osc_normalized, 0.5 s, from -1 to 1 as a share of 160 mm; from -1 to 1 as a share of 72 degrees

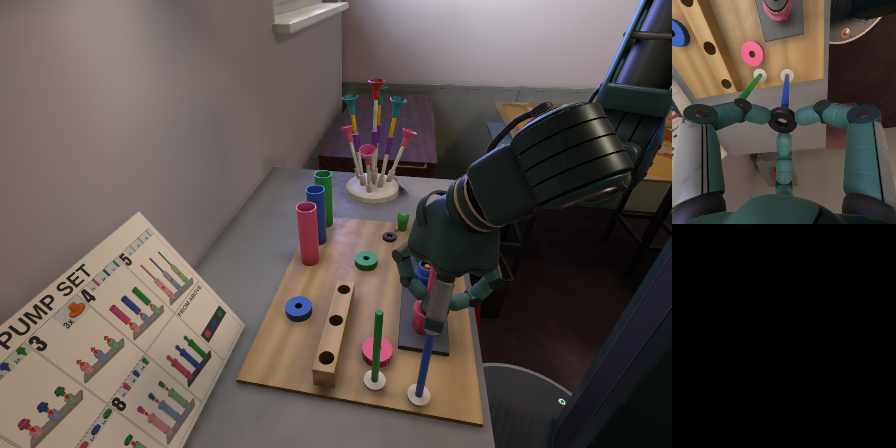R 240 360 204, 4 2 -100, -94 34 -3, 30, tips 0 -25 136, 19 11 136, -19 11 136. Base. Camera 178 685 549, 44 -70 -56, -85 -52 -2

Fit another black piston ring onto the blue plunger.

[-0.010, 0.013, -0.094, 0.075, -0.092, 0.000, 0.80, 0.000, 0.000, 0.000, 0.000, 0.000, 0.000, -0.007, 0.001, -0.001, 0.000, 0.000, 0.000]
